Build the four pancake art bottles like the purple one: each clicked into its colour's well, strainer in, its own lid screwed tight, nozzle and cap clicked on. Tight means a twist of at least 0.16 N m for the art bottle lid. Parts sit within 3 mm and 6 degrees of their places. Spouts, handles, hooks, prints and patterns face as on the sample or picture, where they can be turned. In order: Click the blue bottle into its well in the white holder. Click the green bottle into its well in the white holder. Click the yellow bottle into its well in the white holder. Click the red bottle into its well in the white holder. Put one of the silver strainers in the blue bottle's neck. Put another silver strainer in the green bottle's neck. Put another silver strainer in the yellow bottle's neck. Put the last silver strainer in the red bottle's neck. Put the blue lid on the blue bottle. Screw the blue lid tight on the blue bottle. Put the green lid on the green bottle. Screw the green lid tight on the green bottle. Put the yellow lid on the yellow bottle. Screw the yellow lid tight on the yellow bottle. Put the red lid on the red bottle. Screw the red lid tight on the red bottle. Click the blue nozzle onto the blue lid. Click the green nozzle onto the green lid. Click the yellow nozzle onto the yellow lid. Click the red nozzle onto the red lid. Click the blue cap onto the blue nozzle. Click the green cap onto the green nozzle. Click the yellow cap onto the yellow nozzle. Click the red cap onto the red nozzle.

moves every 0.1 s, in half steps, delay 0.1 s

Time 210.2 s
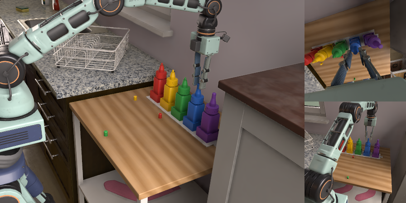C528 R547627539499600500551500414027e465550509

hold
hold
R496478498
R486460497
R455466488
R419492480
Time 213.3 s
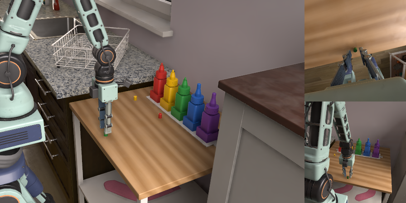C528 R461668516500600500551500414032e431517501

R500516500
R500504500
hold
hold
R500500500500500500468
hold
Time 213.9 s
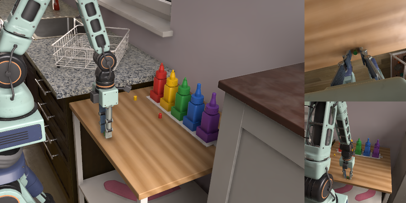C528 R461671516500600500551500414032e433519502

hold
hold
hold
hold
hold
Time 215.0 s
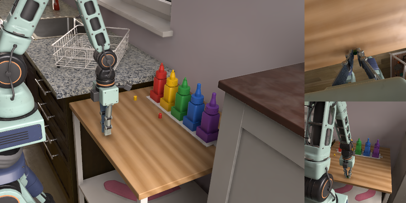C528 R462668517500600500551500414014e431518502

R556438531
R569440538
R577442542
R581444543
R579448542
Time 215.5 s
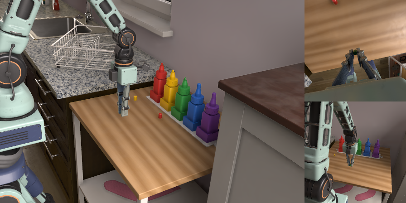C528 R479651526499600500551500414014e426515500

R579448544
R581450545
R583450545
R583452545
R585452545
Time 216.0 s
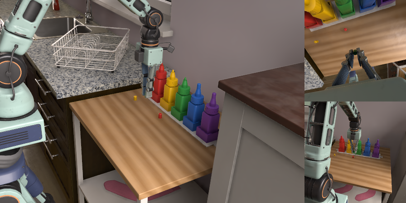C528 R501637538499600500551500414014e434519504

R583456545
R585454545
R585456547
R585460545
R581468543
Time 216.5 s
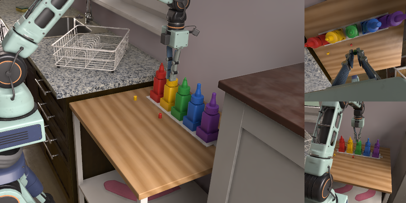C528 R523625550499600500551500414014e447530511

R565484535
R546500526
R527504514
hold
hold
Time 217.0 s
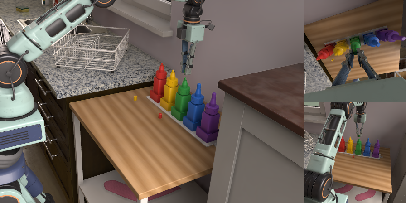C528 R536622558499600500551500414014e459545517

hold
R500512500
R500522500
R500526500
R500524498
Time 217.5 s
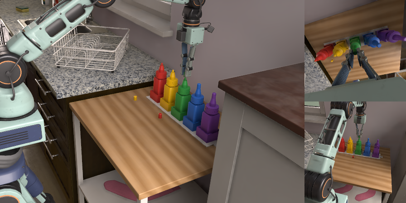C528 R536626557500600500551500414014e459546517

R500522498500500502500
R500520500
R500524500498500502500
R500528500
R500530500
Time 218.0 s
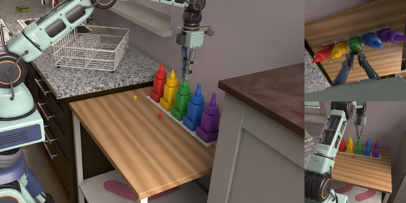C528 R536628557500600500551500414014e460547518

hold
hold
R500520500
R500514500500500502500
R500508500
R500504500500500500500
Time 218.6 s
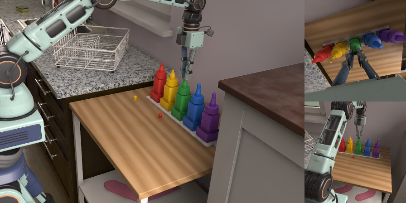C528 R536628557499600500551501414014e459547517

R500500500
R500496500
hold
hold
R500496500500500498513
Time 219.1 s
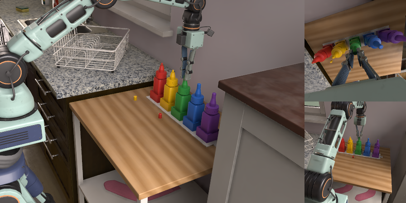C528 R536628557499600500551500414014e459546517

hold
R498498500
hold
hold
hold
R500480500
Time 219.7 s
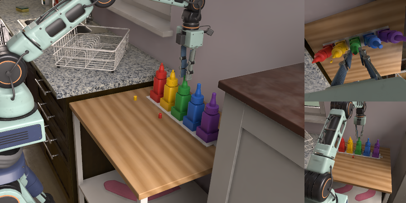C528 R536627557500600500551500414027e459546517

R494458504
R472452520
R447464538500500500503
R430494551
R421522554500500502503
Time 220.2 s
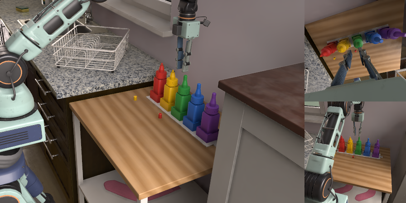C528 R529619563500600500551500414030e452538519

R421544556
R423550554
R424554552500500500500
R428554552
R432560551
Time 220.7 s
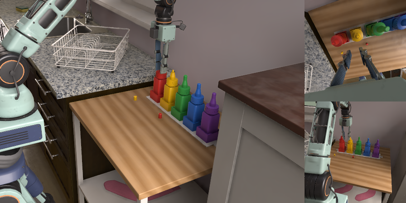C528 R509629576500600500551500414032e444534523

R432566549
R436570545
R443574540
R451582534
R462582527
